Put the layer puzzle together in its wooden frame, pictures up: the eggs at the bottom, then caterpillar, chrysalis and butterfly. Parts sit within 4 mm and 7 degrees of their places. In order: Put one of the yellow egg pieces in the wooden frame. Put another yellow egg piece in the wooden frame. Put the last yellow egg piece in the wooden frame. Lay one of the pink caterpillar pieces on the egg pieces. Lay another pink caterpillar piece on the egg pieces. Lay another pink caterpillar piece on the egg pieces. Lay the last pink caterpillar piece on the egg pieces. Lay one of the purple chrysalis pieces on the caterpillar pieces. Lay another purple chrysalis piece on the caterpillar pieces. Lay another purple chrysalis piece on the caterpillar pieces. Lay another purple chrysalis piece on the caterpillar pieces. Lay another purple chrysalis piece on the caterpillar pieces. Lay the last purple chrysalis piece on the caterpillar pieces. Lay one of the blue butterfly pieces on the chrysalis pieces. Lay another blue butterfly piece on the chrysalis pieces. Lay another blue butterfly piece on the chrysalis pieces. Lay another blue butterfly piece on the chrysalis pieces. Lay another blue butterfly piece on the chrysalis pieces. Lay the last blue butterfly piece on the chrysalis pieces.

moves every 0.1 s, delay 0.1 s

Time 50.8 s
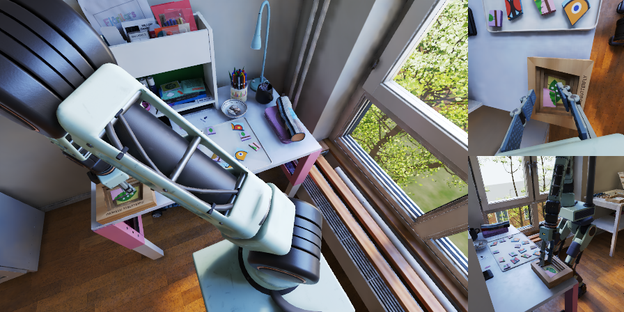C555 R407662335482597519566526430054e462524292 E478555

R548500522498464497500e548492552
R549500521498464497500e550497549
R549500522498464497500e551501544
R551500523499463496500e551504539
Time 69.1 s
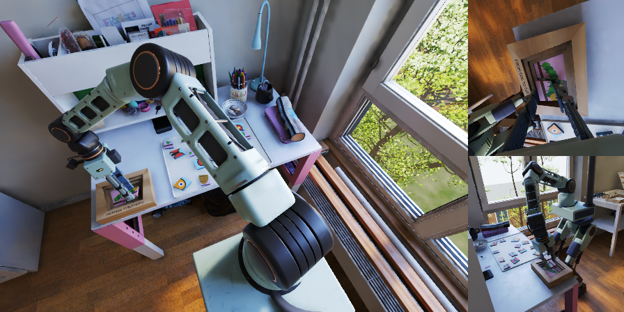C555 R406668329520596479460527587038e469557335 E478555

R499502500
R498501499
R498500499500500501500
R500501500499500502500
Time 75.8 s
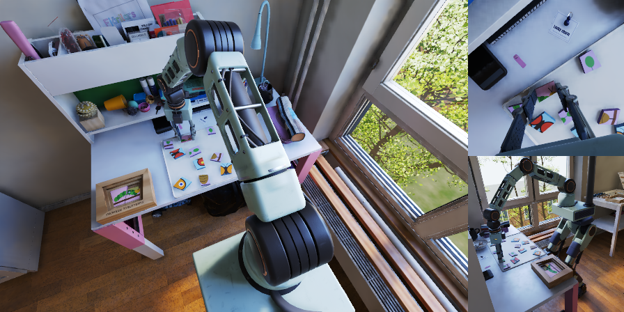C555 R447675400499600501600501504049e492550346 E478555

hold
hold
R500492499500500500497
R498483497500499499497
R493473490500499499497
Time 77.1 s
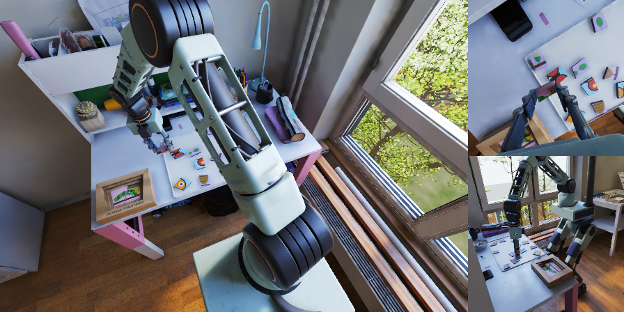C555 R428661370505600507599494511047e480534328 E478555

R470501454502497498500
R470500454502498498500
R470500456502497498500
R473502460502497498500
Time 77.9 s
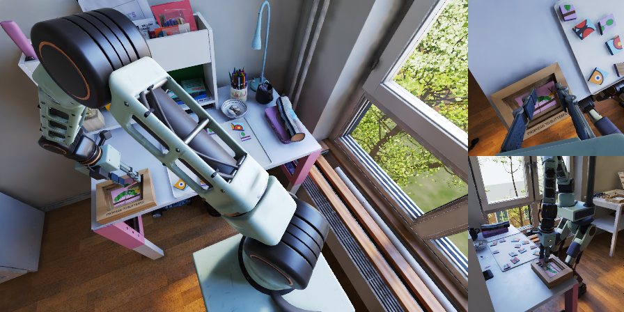C555 R405662337510599514598487518047e461534308 E478555

R499499498500500500500
hold
hold
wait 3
R500503500
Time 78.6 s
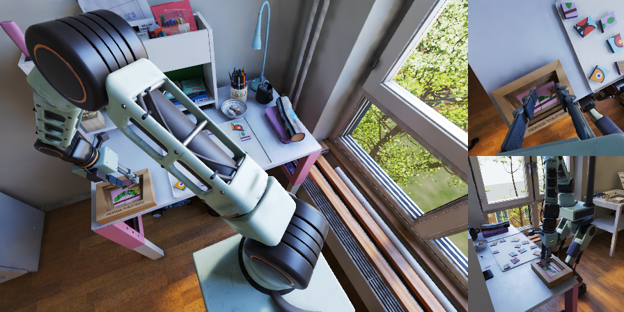C555 R405662335510599514598487518047e460534307 E478555

R499506500
R499509500
R500511500
R500510500501499500500
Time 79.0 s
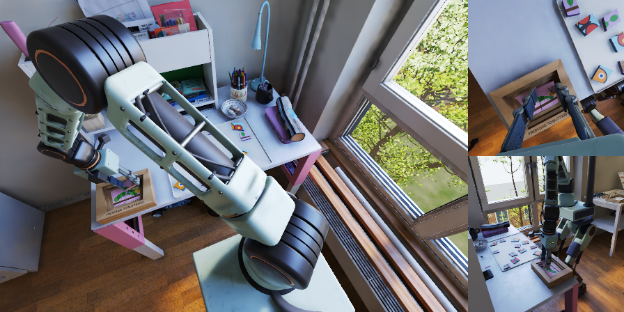C555 R404665335510599514598487518047e459535307 E478555

R500508500
R500505500
R500504501
R500503500
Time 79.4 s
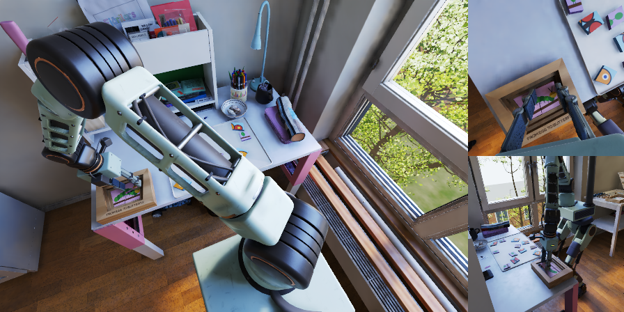C555 R404668335510598515597487519047e458537307 E478555

R500504500
R499503498
R498501496
R499500497499500500500
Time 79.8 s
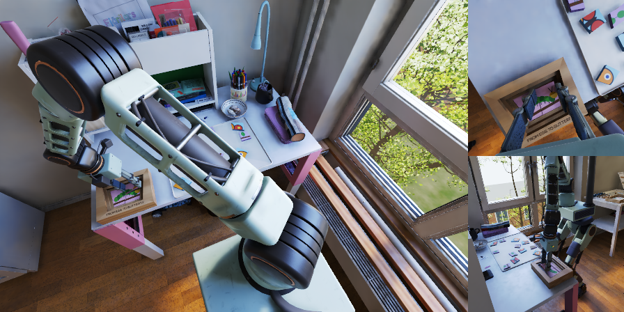C555 R404669335510598515597487519047e457538307 E478555

R499500499
R499500500498500500500
R499500500497500500500
R500501501496501500500
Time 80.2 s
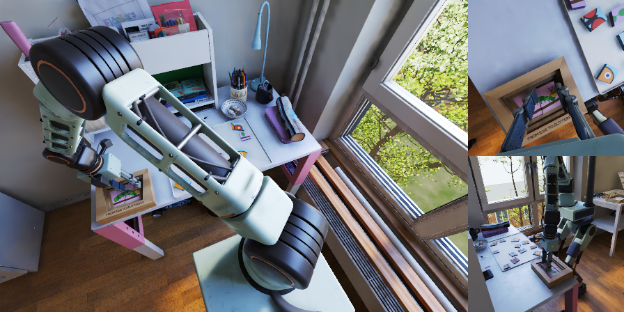C555 R404669335510599513597487519047e457538308 E478555

R500501501497501500500
R500500501498500500500
hold
hold
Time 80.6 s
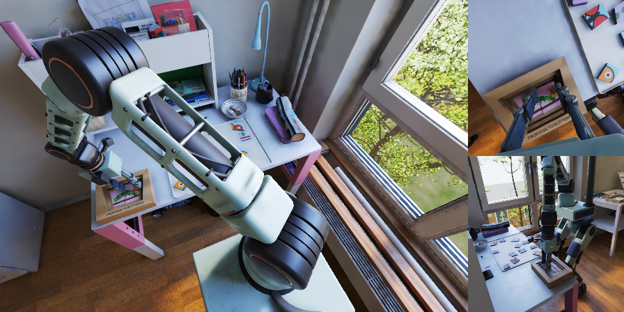C555 R404669335511599509597488519047e458539311 E478555

R500500500500500500505
hold
hold
hold
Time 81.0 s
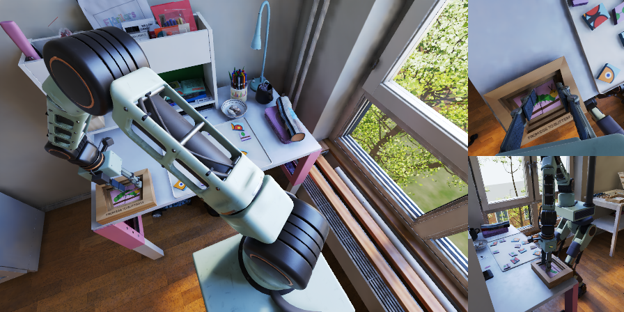C555 R404669335511599508597488519052e458539311 E478555

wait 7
R500496500
R500492500500500500460
R500493499498499500460
R501497498495497500460
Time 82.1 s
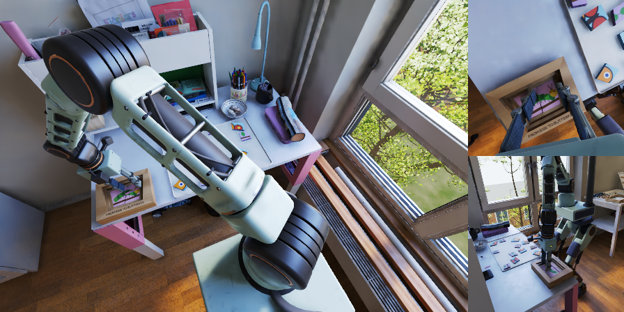C555 R404668335511599509597488519052e459538311 E478555

R501500498491495500467
R501501497488493500500
R501501496486492500500e511516528
R502502495484492499500
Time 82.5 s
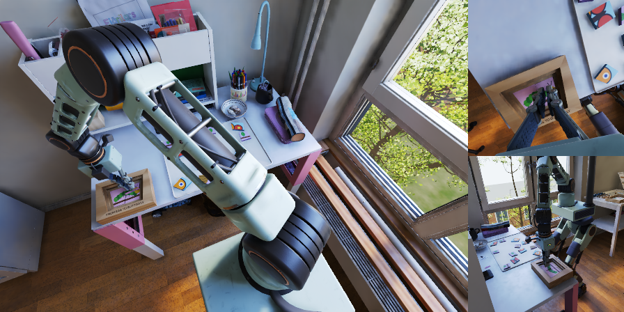C555 R404667334510599498596491527004e462540317 E478555

R502501496484491498500
R502500495484491498500
R502500496485492498500
R502501497487494498500
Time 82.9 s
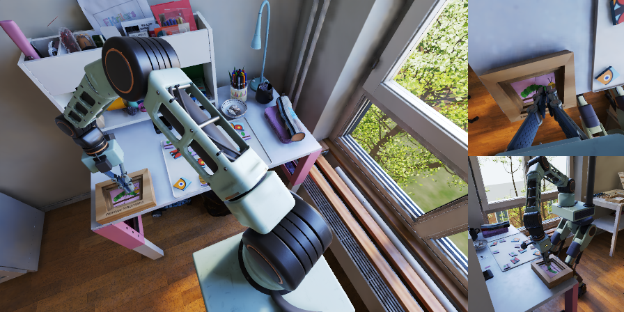C555 R405667332515596476591497541004e465550328 E478555

R501501497491495498500
R501501498495497498500
R500503499498498499500
R500506500
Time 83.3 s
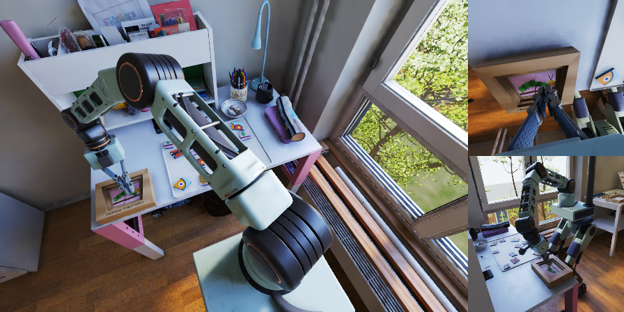C555 R406667331519591464588500548004e464558331 E478555

R500507500500500500500
R500506500
R499504501
hold
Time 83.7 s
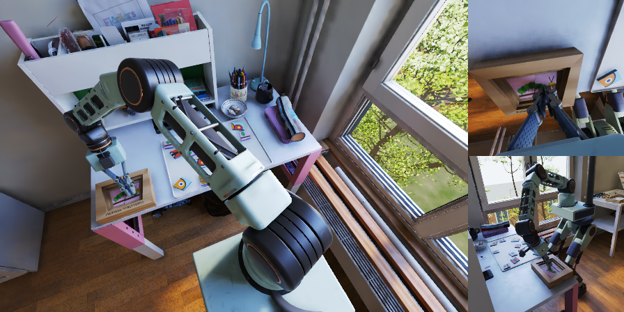C555 R406670331520591464587500549004e463560332 E478555

R499501502
R499500503
R499500503
hold
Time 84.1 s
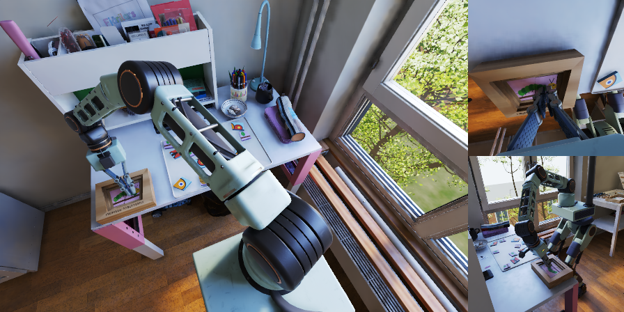C555 R405670332520591464587500549004e462561332 E478555

R499500500
R499499500
R500496500
R500492500
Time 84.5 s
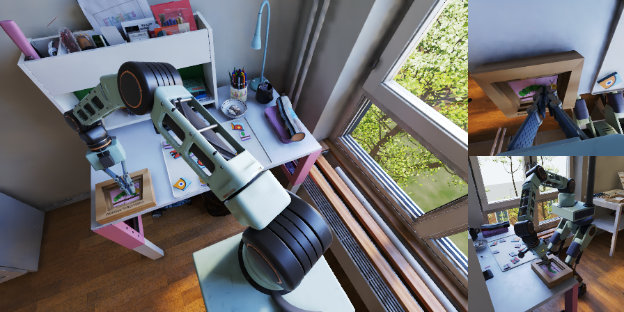C555 R405670332520591464587500549004e462561332 E478555

R500490500
R501491500500500500540
R501494500500500500540
R500497500500500500540
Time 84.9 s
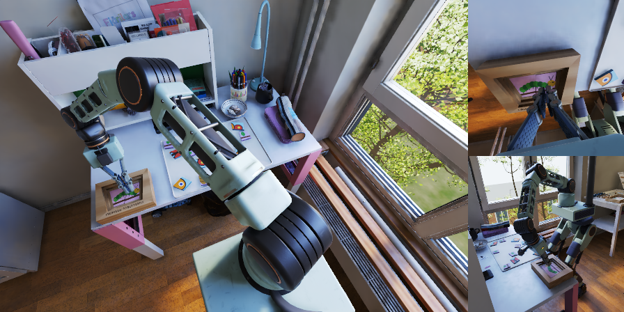C555 R405667332520591464587500549004e463559331 E478555

R499500500500500500538
hold
hold
hold
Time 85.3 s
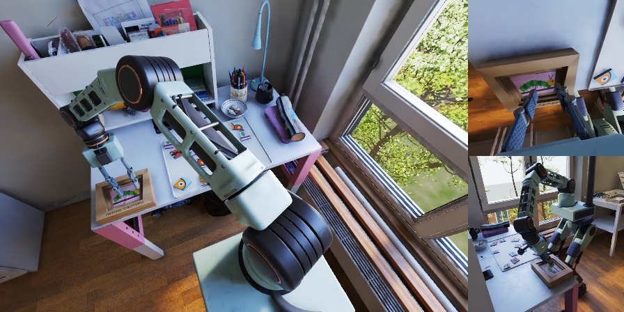C555 R405666332520591464587500549045e463558331 E478555

hold
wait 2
R500493500500500500503
R501487500
R503488502
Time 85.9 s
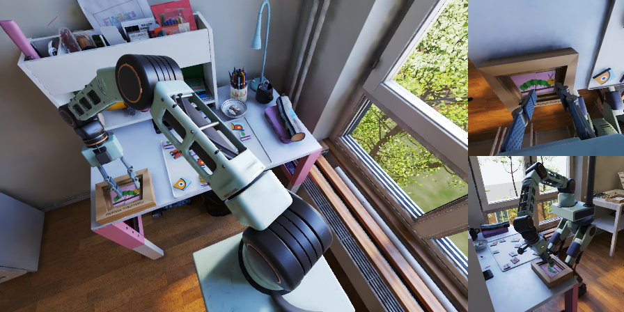C555 R405664332520591464587500549052e463558331 E478555

R508495505
R518499512502501501500
R529500519503502502500
R539499526504502502500
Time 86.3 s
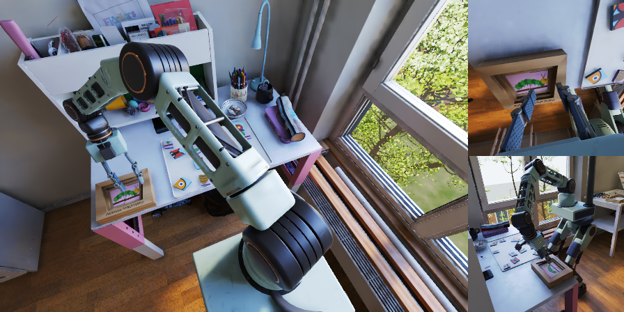C555 R411662336518592466588500548053e467553332 E478555

R544500530504502502500e533478512
R546500531504502502500e535480511
R548500533505502502500e534480508
R546500531505502502500
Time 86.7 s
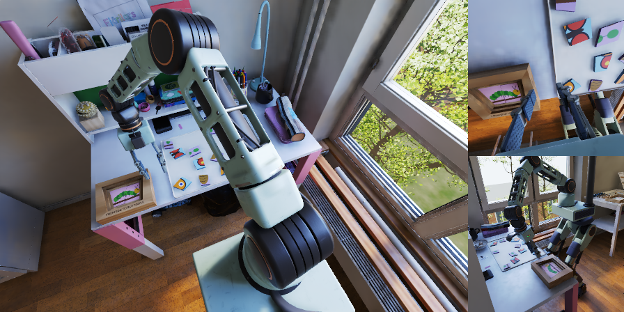C555 R430662349514595471589501545053e481543336 E478555

R547500532505502502500
R548500532505502502500
R546500531505502502500
R546500531505502502500
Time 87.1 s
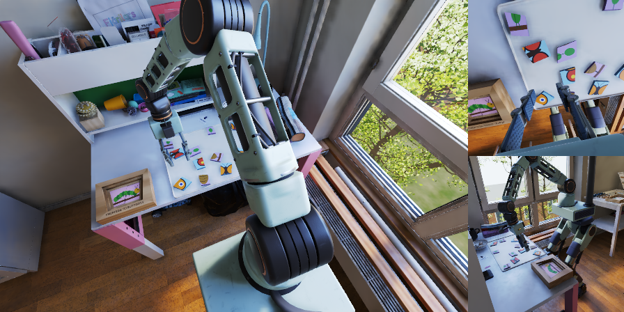C555 R450662362510597478591501542053e494536338 E478555

R547500532505502501500
R546500531505502501500e529495503
R547500531505502502500
R546500532505502502500
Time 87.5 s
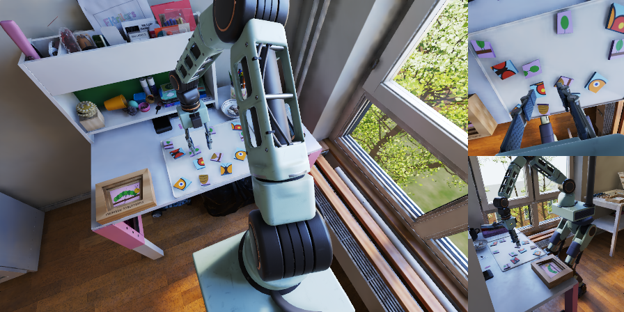C555 R471662376506599485592500540053e507532339 E478555

R546500531505502501500
R546500532505503501500
R546500531505503502500
R547500532505502502500
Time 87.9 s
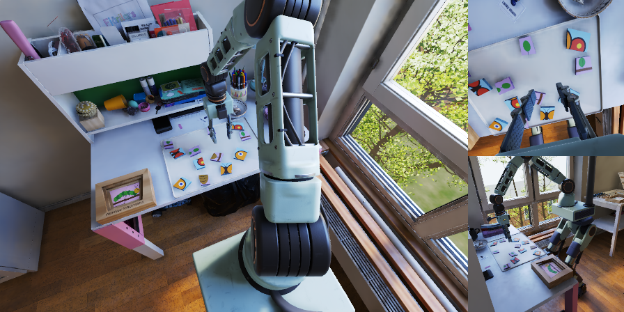C555 R488662388503600491593500537053e519531340 E478555

R545500531505502502500
R539500527505502501500
R531500521504501501500
R517501512
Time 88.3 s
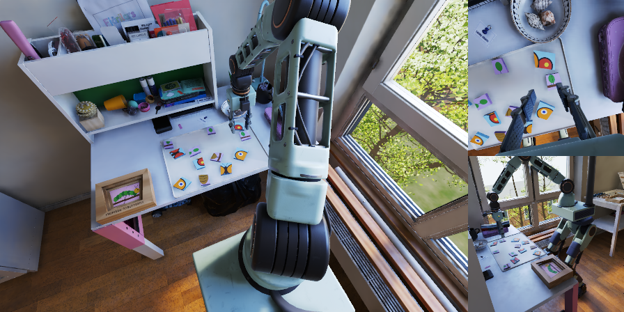C555 R507662401500600498594500534053e530533341 E478555

R508502506
R502507501
R500512500501501499500
R499514500e501507505
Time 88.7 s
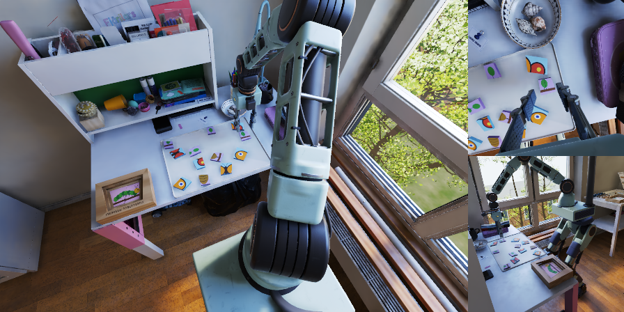C555 R513664405500600500594500533053e533535342 E478555

R499510500500500500500e503506504
R501505500
hold
hold
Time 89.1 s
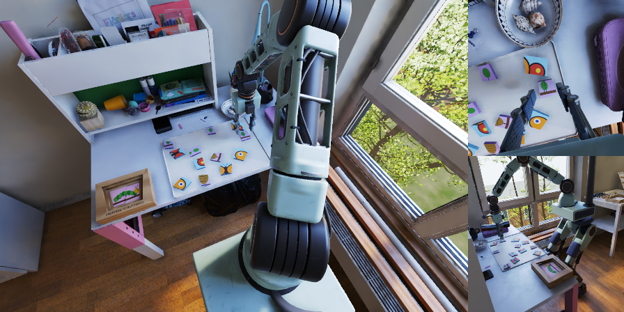C555 R513668405500600500594500533053e533538344 E478555

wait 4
R500505500
R500510500
R500514501501500500500
R500513501
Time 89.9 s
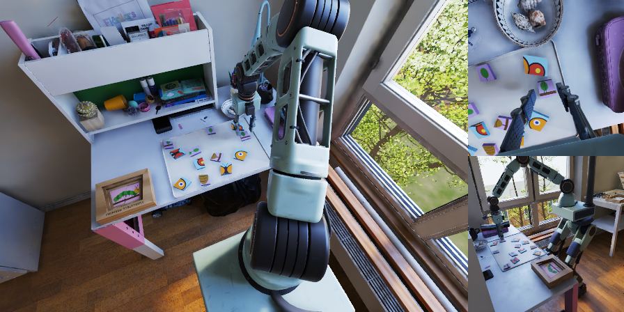C555 R513670405500600500594500533053e533539344 E478555

R500510500
R501506500
hold
hold
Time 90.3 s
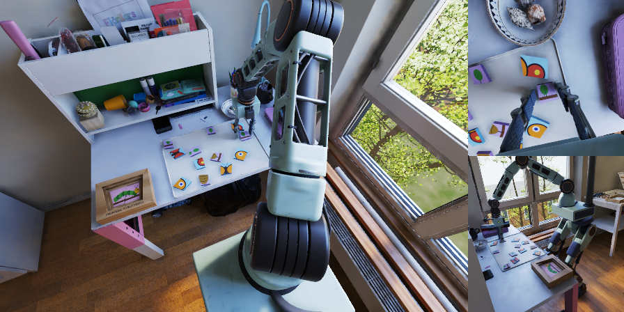C555 R513674405500600501594500533053e533541346 E478555

R500500500500500500488
hold
hold
hold
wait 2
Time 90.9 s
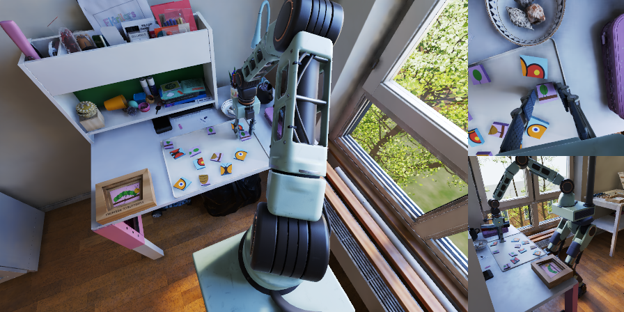C555 R513674405500600501594500533050e533541346 E478555

hold
hold
hold
R500500500500500500497
R500500500500500500497
R500500500500500500497
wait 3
R499492500500499500500
R496482498500497500500
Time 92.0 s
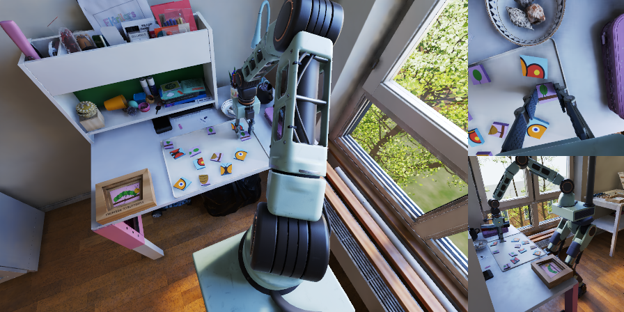C555 R513674405500600501594500533043e533541346 E478555

R488472492500490501500
R479468485499482502500
R468476479498473502500
R459487473497465502500
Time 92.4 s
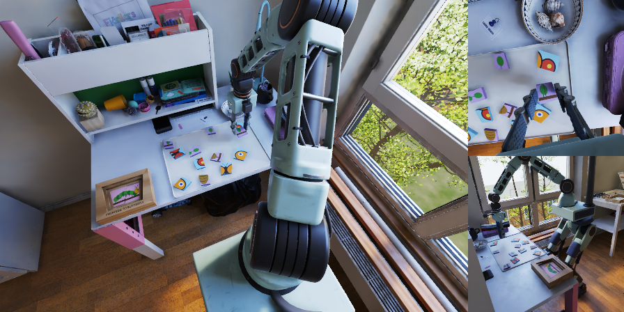C555 R506662401498600500586501551043e533534341 E478555

R455497470497462502500
R454499470497462502500
R454500470497462501500e491504504
R455500470497461501500
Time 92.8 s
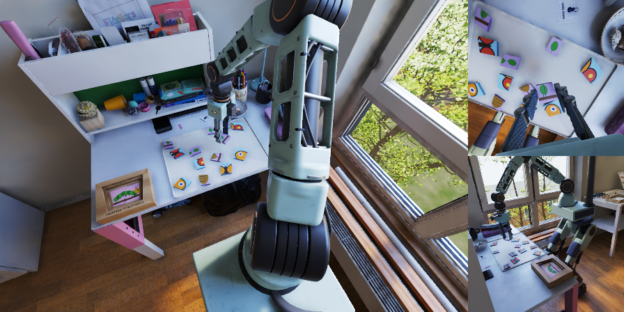C555 R489660389497600496551505586043e529531339 E478555

R455501470496461501500
R455501470496462500500
R453500470496461500500
R454500470496461500500
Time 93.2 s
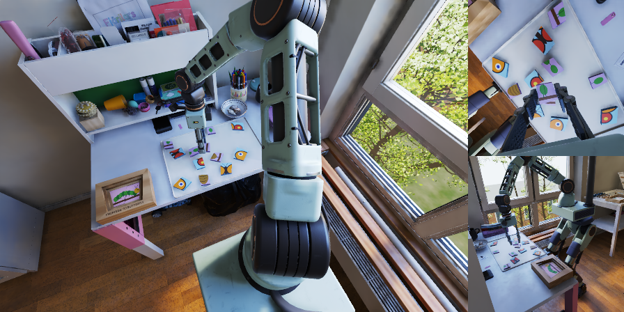C555 R466661374502599489487511599043e522534342 E478555

R456500471497462499500
R454500470497461499500
R453500469497461498500
R455500471498462498500e461517501
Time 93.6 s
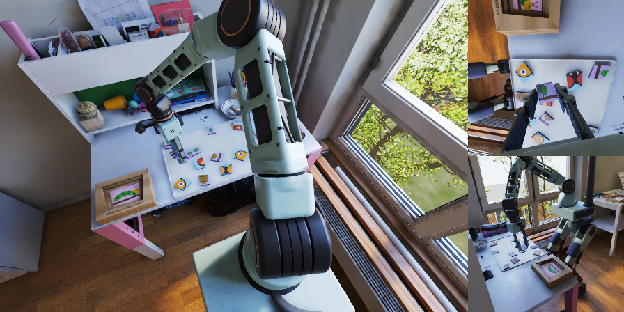C555 R449660363509599488440515579043e509540345 E478555

R455500471499461498500e460517498
R455500471499461498500
R454500470499461497500
R455500471500462497500
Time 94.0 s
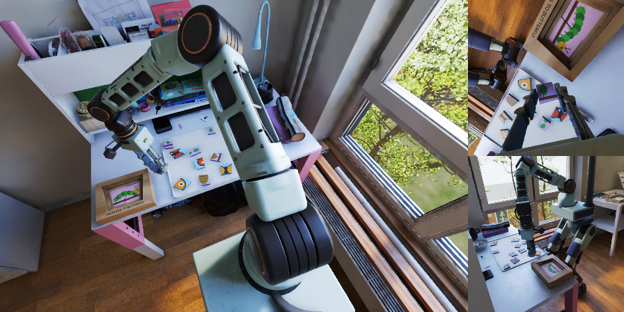C555 R427660349520598495406521526043e491547344 E478555

R457502472501464498500
R461504475501467498500
R471504482500476498500
R483502489500485499500
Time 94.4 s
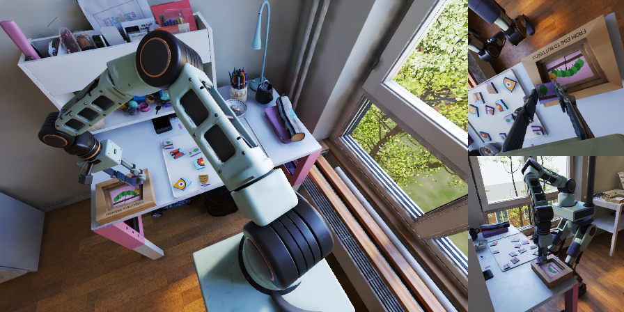C555 R409662337524597507406525476043e473553337 E478555

R493500496500493501500
hold
hold
hold
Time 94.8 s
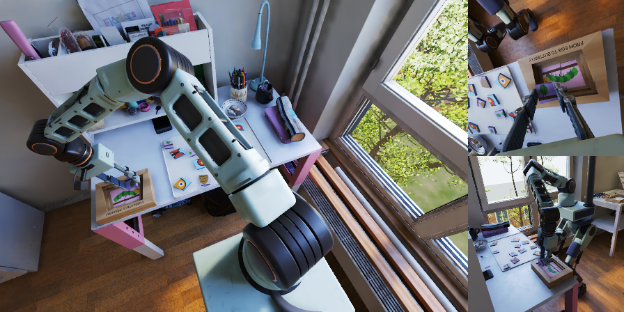C555 R406662335523597509409525467043e469554334 E478555

hold
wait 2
R500503500500500499500e500505502
R500506499
R501507499
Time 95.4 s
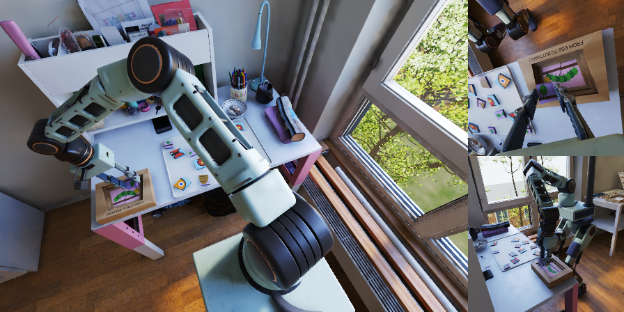C555 R406662336523597509409525468043e469555335 E478555

R501506499
R500505500
R500505500
R500505501
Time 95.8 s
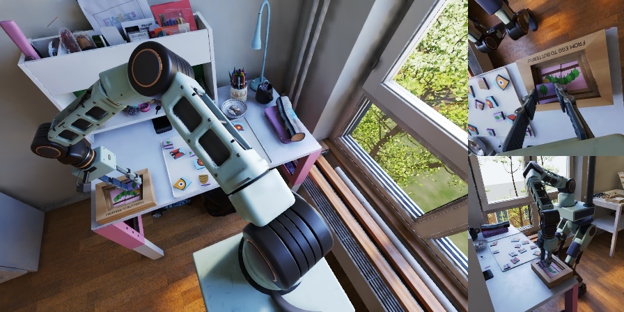C555 R407665335524597509409526468043e468557335 E478555

R500506501
R500506500
R500505500
hold
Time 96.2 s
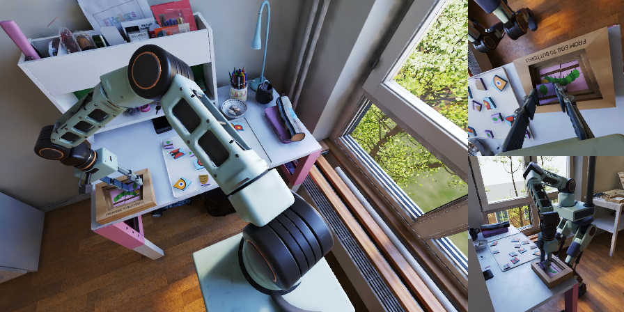C555 R407667335524597509409526468043e468558335 E478555

R500500501
hold
R500500501500501500505
hold
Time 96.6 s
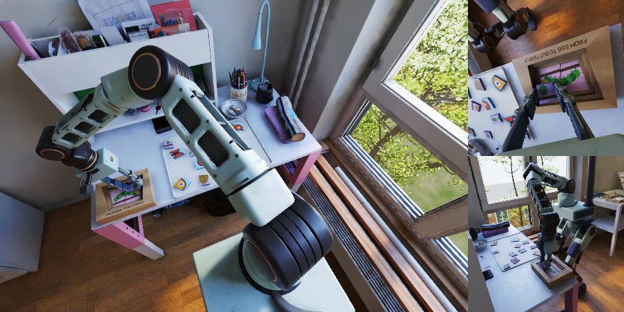C555 R407668336524597509409526468043e468559335 E478555

hold
hold
hold
R501500500
R502500501
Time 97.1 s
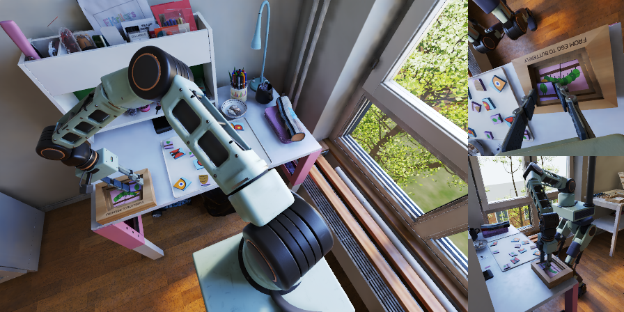C555 R407668336524597509409526468048e468559335 E478555

hold
R500500500
hold
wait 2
R500491500500500500495
